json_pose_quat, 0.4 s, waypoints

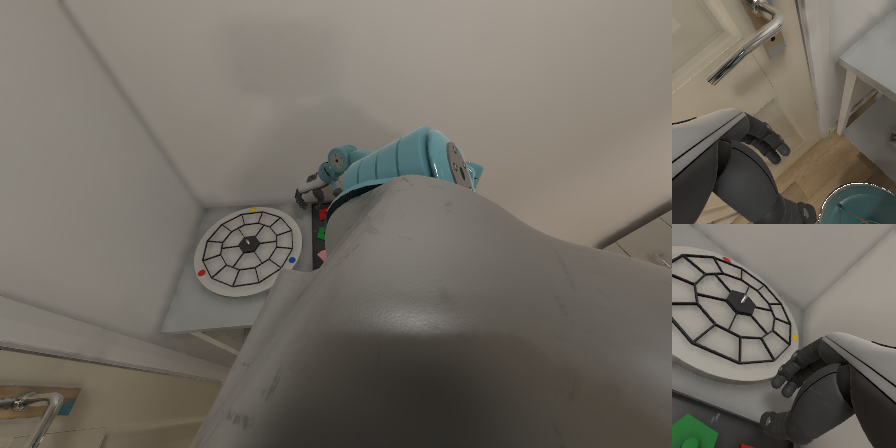R 291 -548 109, 0 1 -100, 99 10 0, 28, tips 15 25 124, 24 68 126, 6 69 126. L 312 109 172, -37 -30 -88, -87 -22 44, 60, tips 15 -9 124, 21 -84 125, 4 -84 125. Base. Head -73 52. Camera 57 -72 671, 18 -59 -78, -96 -29 0
{"right": {"position": [0.291, -0.548, 0.109], "rotation": [0.001, -0.670, -0.742, -0.003], "gripper": 0.028, "thumb": [0.015, 0.025, 0.124], "index": [0.024, 0.068, 0.126], "middle": [0.006, 0.069, 0.126]}, "left": {"position": [0.312, 0.109, 0.172], "rotation": [0.238, 0.778, -0.578, -0.061], "gripper": 0.060, "thumb": [0.015, -0.009, 0.124], "index": [0.021, -0.084, 0.125], "middle": [0.004, -0.084, 0.125]}, "base": [0.000, 0.000, 0.000], "head": [-1.275, 0.902]}

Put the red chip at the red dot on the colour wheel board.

{"right": {"position": [0.258, -0.608, 0.063], "rotation": [-0.002, -0.703, -0.712, 0.001], "gripper": 0.027}}
